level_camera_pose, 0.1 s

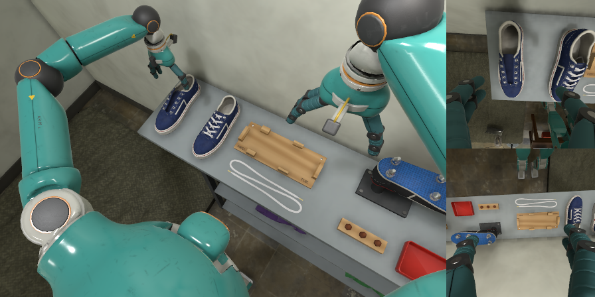R 149 431 230, 0 100 0, -84 0 54, 126, tips 0 -75 146, 12 74 147, -12 74 147. L -254 704 604, 0 100 -1, 84 -1 -54, 109, tips 0 64 145, 12 -63 147, -12 -63 147. Base. Camera 1693, -9 90 42, 99 10 0
R537608307500600500416500554126t500500500i500500500m500500500 L437676401500600499584499446109t500500500i500500500m500500500 B500500500

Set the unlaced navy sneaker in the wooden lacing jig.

L432686405500600499584499445110
